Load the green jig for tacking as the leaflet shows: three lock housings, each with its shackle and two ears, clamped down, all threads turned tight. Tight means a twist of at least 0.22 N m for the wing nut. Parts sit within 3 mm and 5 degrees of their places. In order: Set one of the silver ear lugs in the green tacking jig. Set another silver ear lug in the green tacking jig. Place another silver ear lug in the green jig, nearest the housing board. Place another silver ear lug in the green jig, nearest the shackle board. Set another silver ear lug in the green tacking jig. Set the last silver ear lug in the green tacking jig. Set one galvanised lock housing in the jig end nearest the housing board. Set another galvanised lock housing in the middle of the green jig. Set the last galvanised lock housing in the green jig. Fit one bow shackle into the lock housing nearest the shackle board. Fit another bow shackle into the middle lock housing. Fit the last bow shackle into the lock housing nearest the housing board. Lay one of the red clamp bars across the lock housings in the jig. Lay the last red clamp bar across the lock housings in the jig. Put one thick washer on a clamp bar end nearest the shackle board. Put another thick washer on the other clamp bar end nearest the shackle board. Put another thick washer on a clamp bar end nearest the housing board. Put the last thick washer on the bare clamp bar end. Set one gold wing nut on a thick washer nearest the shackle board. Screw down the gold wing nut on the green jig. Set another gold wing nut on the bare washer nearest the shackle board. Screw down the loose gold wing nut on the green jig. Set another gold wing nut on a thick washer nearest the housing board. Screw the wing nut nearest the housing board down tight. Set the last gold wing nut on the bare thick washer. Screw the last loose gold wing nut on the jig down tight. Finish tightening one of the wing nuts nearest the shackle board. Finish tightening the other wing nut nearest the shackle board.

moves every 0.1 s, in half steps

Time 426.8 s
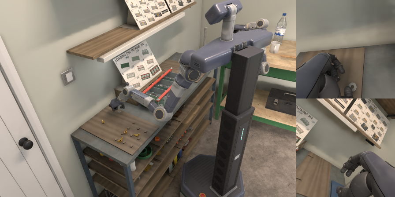C535 R648662666464587532435452559030t515524625i524569625m506569625r490540566l479540559e689700609 L427751583502597524600500492019t517477606i517429608m507456574r490460566l479461559e508714513

hold
L501500498
hold
L503502499500498500500
L506510499
L509520501
L509532501
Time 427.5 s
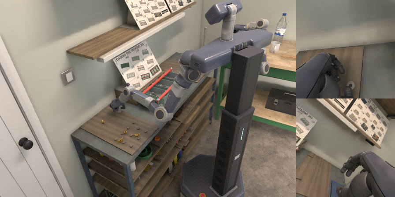C535 R648662666464587532435452559030t515524625i524569625m506569625r490540566l479540559e689700609 L428753583502597524600500493019t517477606i517429608m507456574r490460566l479461559e509715513

L507536500
L504530498
L501520498e502500497
L499510497
hold
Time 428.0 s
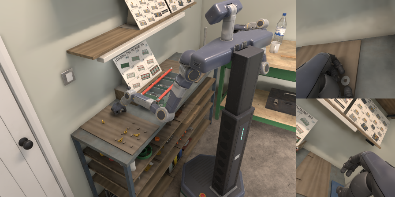C535 R648662666464587532435452559030t515524625i524569625m506569625r490540566l479540559e689700609 L429760583502597524600500493019t517477606i517429608m507456574r490460566l479461559e511716513

hold
hold
Lt500495500i500505500
hold
Li500505500
Lt500498500i500505500
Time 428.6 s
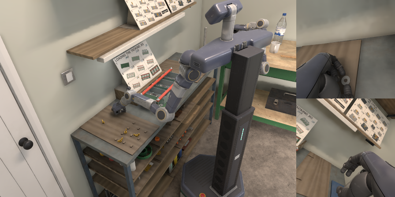C535 R648662666464587532435452559030t515524625i524569625m506569625r490540566l479540559e689700609 L429760583502597524600500493013t517473606i517434608m507456574r490460566l479461559e511716513

Li500505500
Lt500498500i500505500
Lt500497500i500505500
Lt500496500i500505500
Lt500499499i500502499
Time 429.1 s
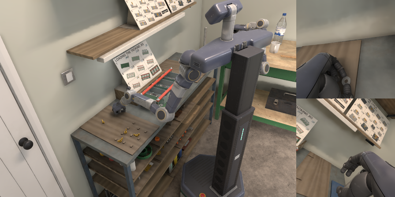C535 R648662666464587532435452559030t515524625i524569625m506569625r490540566l479540559e689700609 L429760583502597524600500493008t517471607i518440609m507456574r490460566l479461559e511716513

Lt501496497i501505497m500500497r500500498l500500498
Lt501493496i501507495r500500497
Lm500500497l500500497
L501496498m500500497r500500497
L501488498m500500497r499500497l501499498
